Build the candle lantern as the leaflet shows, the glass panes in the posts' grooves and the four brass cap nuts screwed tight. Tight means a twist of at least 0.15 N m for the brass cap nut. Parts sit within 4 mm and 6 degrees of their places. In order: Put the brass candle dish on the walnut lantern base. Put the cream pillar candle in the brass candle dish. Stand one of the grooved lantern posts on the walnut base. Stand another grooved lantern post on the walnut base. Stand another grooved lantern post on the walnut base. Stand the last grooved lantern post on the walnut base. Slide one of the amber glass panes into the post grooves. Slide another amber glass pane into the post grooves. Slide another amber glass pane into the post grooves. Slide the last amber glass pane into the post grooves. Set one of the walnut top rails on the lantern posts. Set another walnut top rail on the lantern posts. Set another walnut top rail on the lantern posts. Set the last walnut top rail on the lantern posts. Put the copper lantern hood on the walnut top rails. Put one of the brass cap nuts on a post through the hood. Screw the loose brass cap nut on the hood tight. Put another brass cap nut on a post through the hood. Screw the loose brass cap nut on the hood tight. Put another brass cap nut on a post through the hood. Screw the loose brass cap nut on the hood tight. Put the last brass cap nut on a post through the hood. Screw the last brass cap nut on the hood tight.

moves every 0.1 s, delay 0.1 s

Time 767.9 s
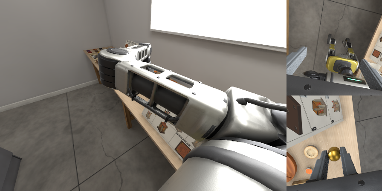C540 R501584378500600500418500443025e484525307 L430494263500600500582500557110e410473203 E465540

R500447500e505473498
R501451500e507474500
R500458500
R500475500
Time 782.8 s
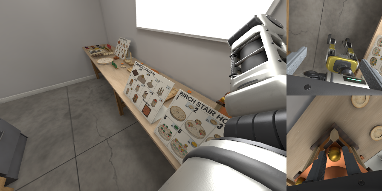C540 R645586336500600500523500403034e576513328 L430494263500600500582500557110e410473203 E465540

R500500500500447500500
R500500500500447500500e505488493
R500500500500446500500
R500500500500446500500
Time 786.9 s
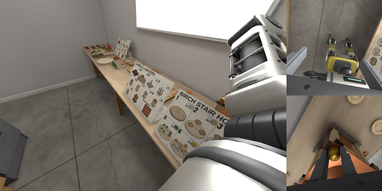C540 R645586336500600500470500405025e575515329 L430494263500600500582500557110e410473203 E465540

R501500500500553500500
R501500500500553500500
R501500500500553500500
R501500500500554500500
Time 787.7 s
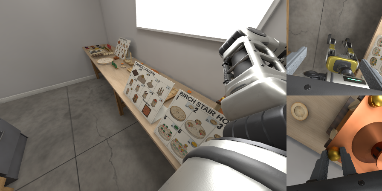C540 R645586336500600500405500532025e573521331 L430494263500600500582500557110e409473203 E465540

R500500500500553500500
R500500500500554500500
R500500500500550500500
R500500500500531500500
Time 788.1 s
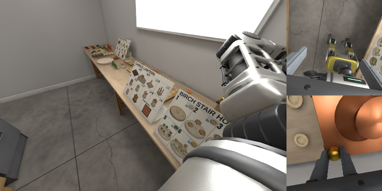C540 R645586336500600500456500590025e573523332 L430494263500600500582500557110e409473203 E465540

R500500500500511500500
hold
hold
R500500500500500500514
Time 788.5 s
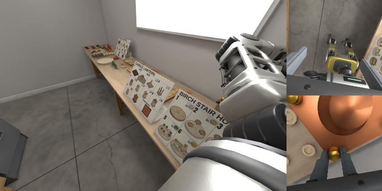C540 R645586336500600500473500596025e573523332 L430494263500600500582500557110e410473203 E465540

R500500500500500500510
hold
hold
R500500500500488500500
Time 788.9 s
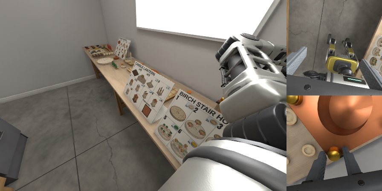C540 R645586336500600500473500596035e573523332 L430494263500600500582500557110e410473203 E465540

R500500500500467500500
R500500500500452500500
R500500500500448500500
R500500500500447500500
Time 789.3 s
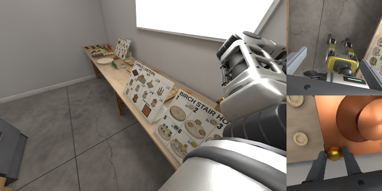C540 R645586336500600500422500563035e573521331 L430494263500600500582500557110e410473203 E465540

R500500500500447500500
R500500500499447500500
R500500500499446500500
R500500500500446500500
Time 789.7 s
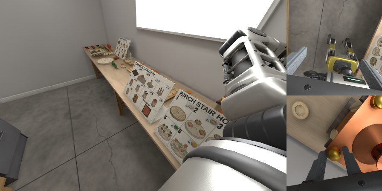C540 R645586336500600500401500489035e574519330 L430494263500600500582500557110e410473203 E465540

R500500499500447500500
R500499500500447500500
R500499500500447500500
R500500500500447500500
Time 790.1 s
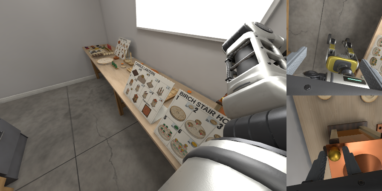C540 R645586336500600500439500421035e575516329 L430494263500600500582500557110e410473203 E465540

R500500500500447500500
R500500500500447500500
R500500500500447500500
R500500500500446500500
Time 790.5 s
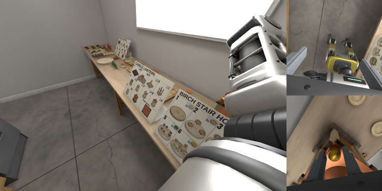C540 R645586336500600500513500401035e576513328 L430494263500600500582500557110e410473203 E465540

R500500500500446500500
R500500500500447500500
R500500500500447500500
R500500500500447500500
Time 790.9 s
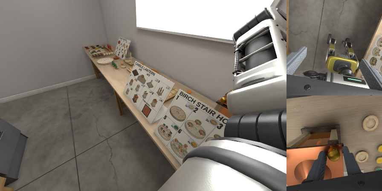C540 R645586336500600500580500440035e577509326 L430494263500600500582500557110e410473203 E465540

R500500500500447500500
R500500500500447500500
R500500500500447500500
R500500500500447500500
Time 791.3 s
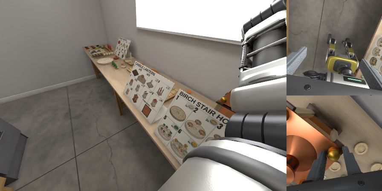C540 R645586336500600500599500515035e579505323 L430494263500600500582500557110e410473203 E465540

R499499500500447500500
R500499500500447500500
R500500500500447500500
R500500500500446500500
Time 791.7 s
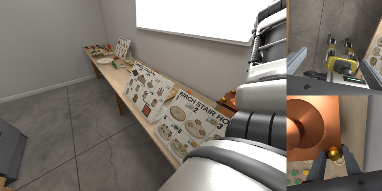C540 R645586336500600500558500581035e581501320 L430494263500600500582500557110e410473203 E465540

R500500500500446500500
R500500500500459500500
R500500500499480500500
hold
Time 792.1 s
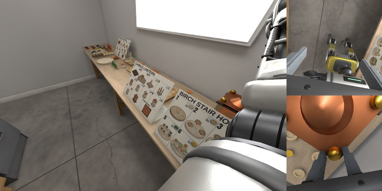C540 R645586336500600500504500600035e583499316 L430494263500600500582500557110e409473203 E465540

hold
hold
R500500500500501500466
hold
hold
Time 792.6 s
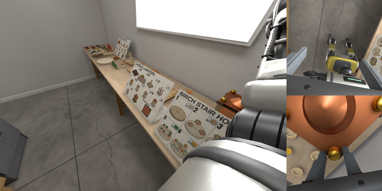C540 R645586336500600500504500600025e583499316 L430494263500600500582500557110e410473203 E465540

hold
R500500500500512500500
R500500500500533500500
R500500500500548500500
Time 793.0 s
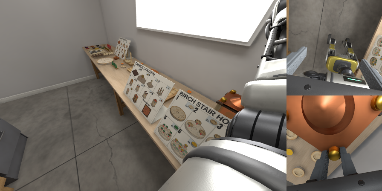C540 R645586336500600500518500598025e582500318 L430494263500600500582500557110e409473203 E465540

R500500500500552500500
R500500500500553500500
R500500500500553500500
R500500500500553500500
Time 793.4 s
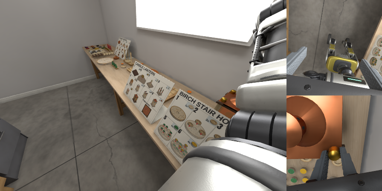C540 R645586336500600500582500557025e580504322 L430494263500600500582500557110e409473203 E465540

R500500500500553500500
R500500500500553500500
R500500500500553500500
R500500500500554500500
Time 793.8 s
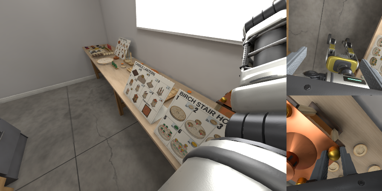C540 R645586336500600500598500482025e578507325 L430494263500600500582500557110e410473203 E465540

R500500500500554500500
R501500500500553500500
R501500500499553500500
R501500500499553500500
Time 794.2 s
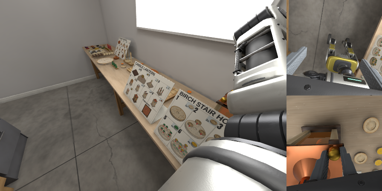C540 R645586336500600500556500417025e576512327 L430494263500600500582500557110e410473203 E465540

R501500500500553500500
R501500500500553499500
R501500500500554499500
R500500500500554500500
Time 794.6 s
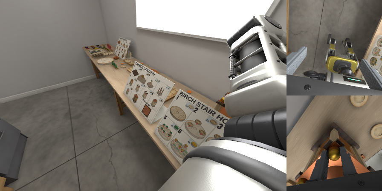C540 R645586336500600500480500402025e575515329 L430494263500600500582500557110e410473203 E465540

R500500500500553500500
R501500500500553500500
R501500500500553500500
R501500500500553500500
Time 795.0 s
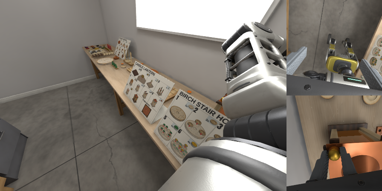C540 R645586336500600500416500446025e574518330 L430494263500600500582500557110e410473203 E465540

R500500500500553500500
R500500500500554500500
R500500500500554500500
R500500500500553500500
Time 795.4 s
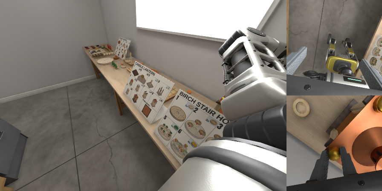C540 R645586336500600500403500522025e573521331 L430494263500600500582500557110e409473203 E465540

R500500500500553500500
R500500500500553501500
R500500500500553501500
R500500500500542500500
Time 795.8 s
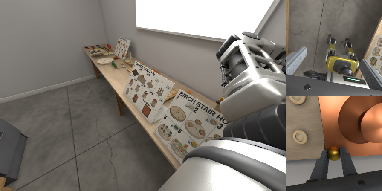C540 R645586336500600500447500585025e573523332 L430494263500600500582500557110e409473203 E465540

R500500500500521500500
hold
hold
R500500500500500500515
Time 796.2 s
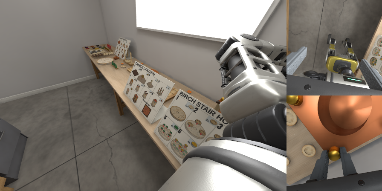C540 R645586336500600500473500596025e573523332 L430494263500600500582500557110e410473203 E465540

R500500500500500500509
hold
hold
R500500500500496500500
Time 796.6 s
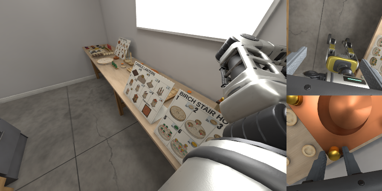C540 R645586336500600500473500596034e573523332 L430494263500600500582500557110e410473203 E465540

R500500500500478500500
R500500500500458500500
R500500500500449500500
R500500500500448500500
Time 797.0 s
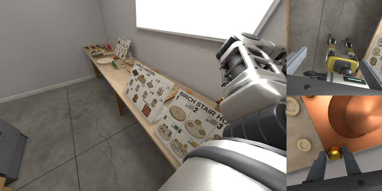C540 R645586336500600500437500577034e573522331 L430494263500600500582500557110e410473203 E465540

R500500500500447500500
R500500500500447500500
R500500500500447500500
R500500500500447500500
